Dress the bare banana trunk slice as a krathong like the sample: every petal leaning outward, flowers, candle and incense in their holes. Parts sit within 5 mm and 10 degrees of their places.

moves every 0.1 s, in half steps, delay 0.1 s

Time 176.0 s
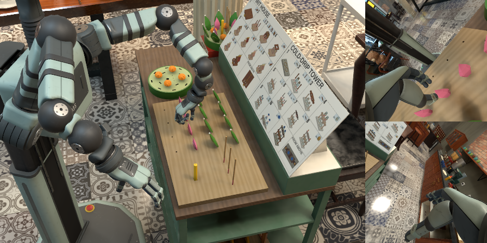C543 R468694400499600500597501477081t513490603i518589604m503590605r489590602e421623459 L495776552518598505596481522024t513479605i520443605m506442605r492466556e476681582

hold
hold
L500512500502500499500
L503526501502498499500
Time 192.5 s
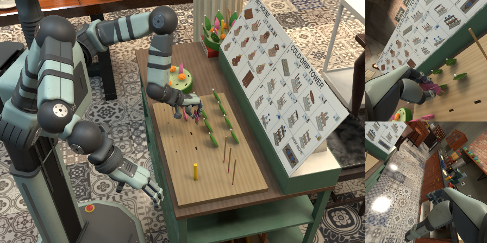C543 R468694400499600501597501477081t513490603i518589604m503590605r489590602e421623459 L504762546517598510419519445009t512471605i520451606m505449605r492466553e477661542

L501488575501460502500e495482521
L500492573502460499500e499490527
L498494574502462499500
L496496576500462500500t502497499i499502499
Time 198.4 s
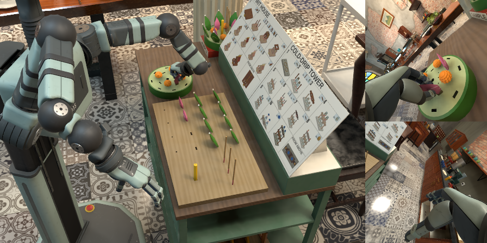C543 R468693400499600500597501477081t513490603i518589604m503590605r489590602e421623459 L485782627486597520566524429009t513471604i520451605m505449605r492466553e478689580

L497506499
L497504499
L499502498t500498500i500501500
Lt500499500m500501500
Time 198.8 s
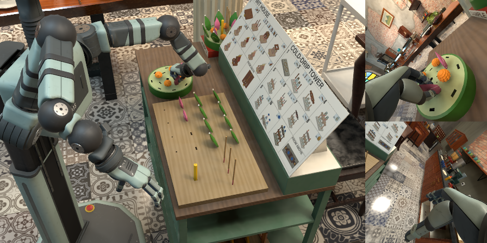C543 R468693400499600500597501477081t513490603i518589604m503590605r489590602e421623459 L485783627486597520566524429009t513471604i520451605m505449605r492466553e478690580

Lt500501500i500499500m500499500
hold
Lt500501500i500498500m500498500
Lt500501500
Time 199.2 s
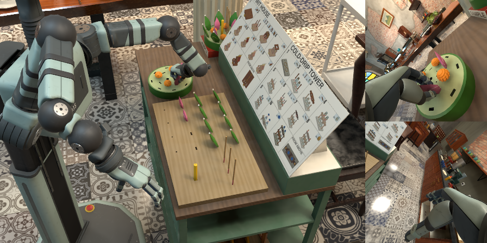C543 R468693400499600500597501477081t513490603i518589604m503590605r489590602e421623459 L485783627486597520566524429011t513473604i520450605m505448605r492466553e478690580

Lt500503500i500497500m500497500
Lt500506500i500493500m500495500r500500501
Lr500500502
hold
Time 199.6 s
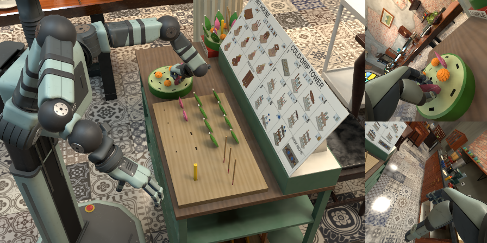C543 R468693400499600500597501477081t513490603i518589604m503590605r489590602e421623459 L485783627486597520566524429016t513475604i520447605m505445605r492466553e478690580

hold
Lr500500501
L496496498
L499478496
L503458491
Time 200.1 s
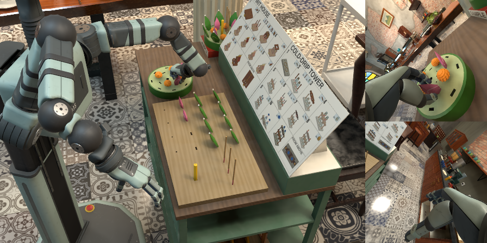C543 R468693400499600500597501477081t513490603i518589604m503590605r489590602e421623459 L485783627486597520566524429024t512479604i520442605m505442605r492466555e478690580

L505440482499494498500
L505436475498488497500
L503452459494478495500e498460494
L503474444492468491500e501470484
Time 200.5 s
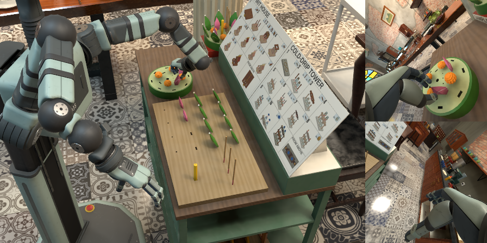C543 R468693400499600500597501477081t513490603i518589604m503590605r489590602e421623459 L487773624486597518569523431024t512479604i520442605m505442605r492466555e477681580

L503492437490464490500e503484486
L502500436489464488500e501492497
L500504434491464487500e497496507
L500504434493462486500e495494511
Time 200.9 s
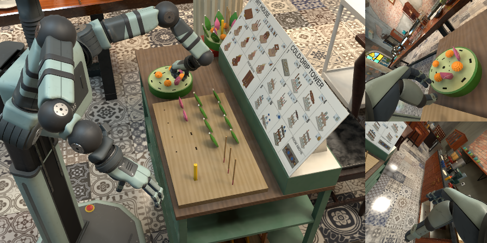C543 R468694400499600500597501477081t513490603i518589604m503590605r489590602e421623459 L488770610491599508587511452024t512479604i520442605m505442605r492466555e477675580

L499504435493462486500e493496517
L500504434493464486500
L502506436495464486500
L502506436497464485500
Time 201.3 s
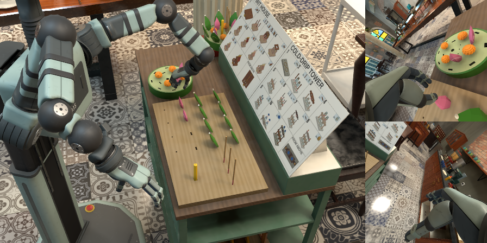C543 R468693400499600500597501477081t513490603i518589604m503590605r489590602e421623459 L489772596501600502597500476024t512479604i520442605m505442605r492466555e474674585

L500506434497464485500
L499504432497462485500
L499506432499462484500
L500508437499464484500
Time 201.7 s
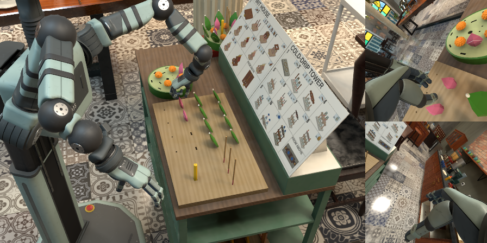C543 R468693400499600500597501477081t513490603i518589604m503590605r489590602e421623459 L490773582511599502599489503024t512479604i520442605m505442605r492466555e471675591

L499512450501472487500
L499514464502480492500
L500510478499488496500
Le499512503
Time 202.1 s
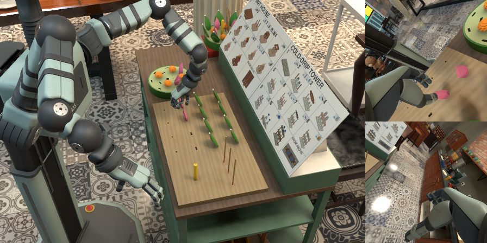C543 R468693400499600500597501477081t513490603i518589604m503590605r489590602e421623459 L490776573518598505596481521024t512479604i520442605m505442605r492466555e469677594

hold
hold
L498512501
L501526502502500499500
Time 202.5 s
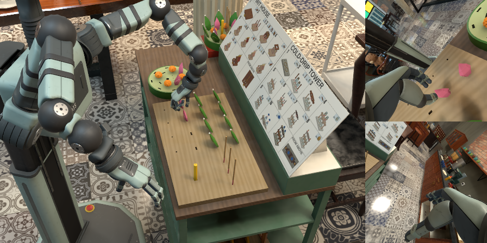C543 R468693400499600500597501477081t513490603i518589604m503590605r489590602e421623459 L491777572519598504596481522024t512479604i520442605m505442605r492466555e469679594

L506538501
L507544500t500498500i500502500m500502500
L506540501t500497500m500501500
L503530501m500501500r500500499
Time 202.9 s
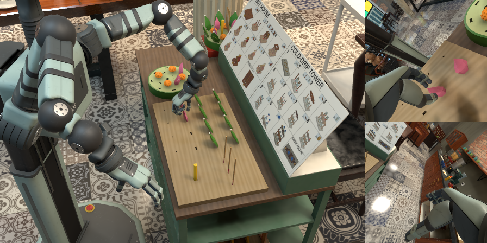C543 R468694400499600500597501477081t513490603i518589604m503590605r489590602e421623459 L492785573519598505596481522022t513478604i520443605m505443605r492466555e472684591

L500514500t500501500r500500501
Lt500498500i500502500m500502500r500500499
Lt500499500i500501500r500500501
Lt500496500i500504500m500505500
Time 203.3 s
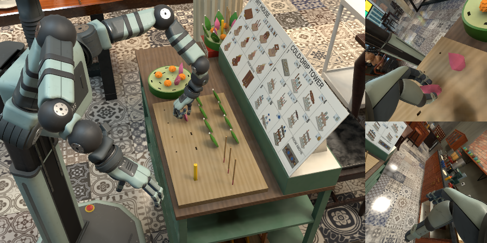C543 R468693400499600500597501477081t513490603i518589604m503590605r489590602e421623459 L493788573519598505596480522018t513476604i520445605m505445605r492466555e473685590

Lt500496500i500505500m500505500
Lt500496500i500505500m500505500
Lt500496500i500506500m500505500
Lt500496500i500506500m500505500
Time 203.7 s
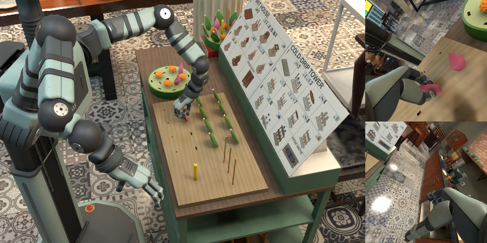C543 R468694400499600500597501477081t513490603i518589604m503590605r489590602e421623459 L493788573519598505596480522009t513472604i520450606m505450605r492466556e473685590

Lt500499500i500506500m500505500
L497500499t500497499i500502499m500501499r500500499
Lr500500498
L500492500m500500499
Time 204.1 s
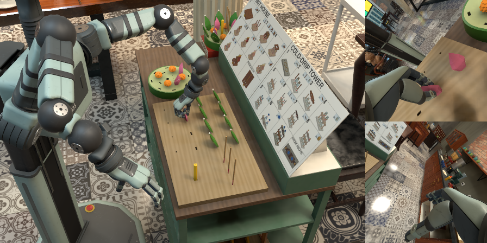C543 R468693400499600500597501477081t513490603i518589604m503590605r489590602e421623459 L492788573519598505595480522007t513472605i520453606m505452605r492466555e473685590

L499478498r500500498
L497456499
L497436499
L505420511500496500500
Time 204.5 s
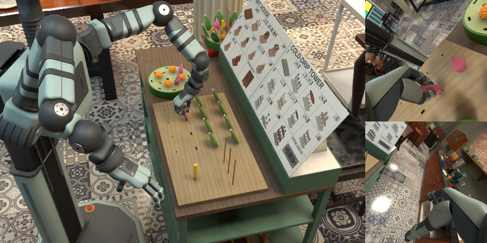C543 R468694400499600500597501477081t513490603i518589604m503590605r489590602e421623459 L493782573519598505595480522007t513471604i521452605m505452605r492466553e472682592

L518414526500492500500
L529420548500490500500
L532432568501490502500
L528452586501488502500e499472491
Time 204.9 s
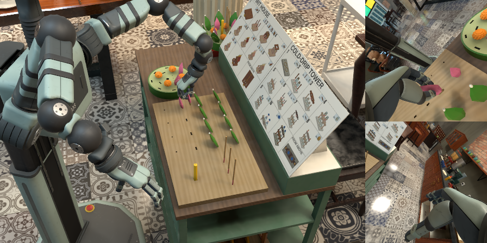C543 R468693400499600500597501477081t513490603i518589604m503590605r489590602e421623459 L498764583519598506594480528007t513471604i521452605m505452605r492466553e468672595

L518472597500488500500e502484492
L506486603500488500500e501496497
L492490605500488500500e498504504
L476492602502488499500e490506517
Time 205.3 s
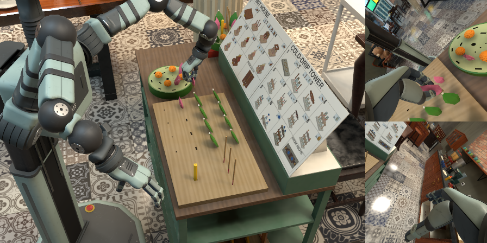C543 R468694400499600500597501477081t513490603i518589604m503590605r489590602e421623459 L500760604518598507591481537007t513471604i520452605m505452605r492466553e467670595

L456492594502486499500e478506532
L436492583500486500500e463500545
L422490574500486500500e448486551
L410494560503486501500e435480554
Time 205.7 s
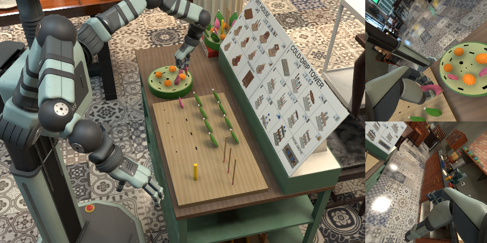C543 R468694400499600500597501477081t513490603i518589604m503590605r489590602e421623459 L488758623517598509587481546007t513471604i520452605m505452605r492466553e459669604

L405502549503488501500t501497499r500499499e430484553
L406520536500490500500e426502554
L410542521500488500500e430522551
L427560507500490500500e450530537
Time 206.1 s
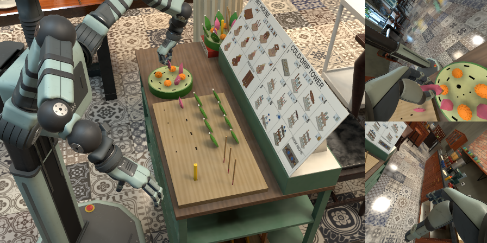C543 R468693400499600501597501477081t513490603i518589604m503590605r489590602e421623458 L471761630516598510583481552006t513471604i521452605m505452605r492465552e447667613

L448568499500492500500e476536522
L470560499501494502500
L486546497
L496526498
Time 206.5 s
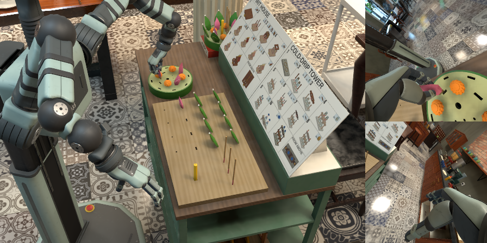C543 R468693400499600500597501477081t513490603i518589604m503590605r489590602e421623458 L462775631515598511580481557006t513471604i521452605m505452605r492465552e439674619

L496510498
hold
hold
hold
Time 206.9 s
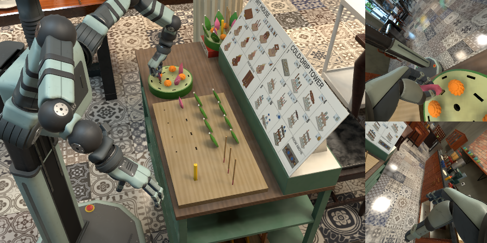C543 R468693400499600500597501477081t513490603i518589604m503590605r489590602e421623458 L462778631515598511580481557006t513471604i521452605m505452605r492465552e440677619

L499500498497496499500
L499504498494494502500
L499506498
L499504498
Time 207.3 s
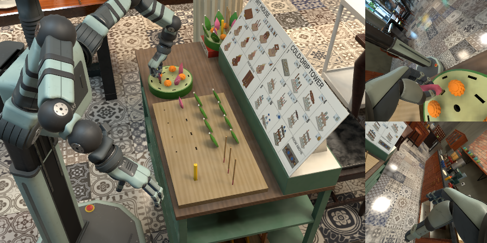C543 R468693400499600500597501477081t513490603i518589604m503590605r489590602e421623458 L462779631514599509579484559006t513471604i521452605m505452605r492465552e442678619

L497504499
L497504499
L496504498
hold
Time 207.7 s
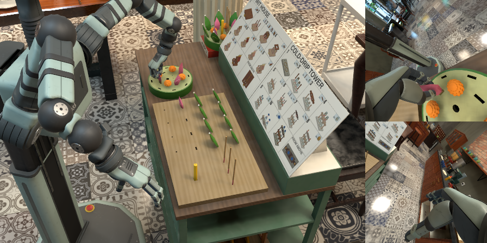C543 R468693400499600500597501477081t513490603i518589604m503590605r489590602e421623458 L462780631514599509579484559006t513471604i521452605m505452605r492465552e442678618

L496500498
hold
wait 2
L499502498
L499506498
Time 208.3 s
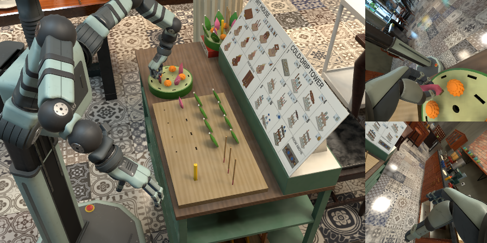C543 R468693400499600500597501477081t513490603i518589604m503590605r489590602e421623458 L462780631514599509579483559006t513471604i521452605m505452605r492465552e442679618

L497508499
L497508499
L496508498
L498506497
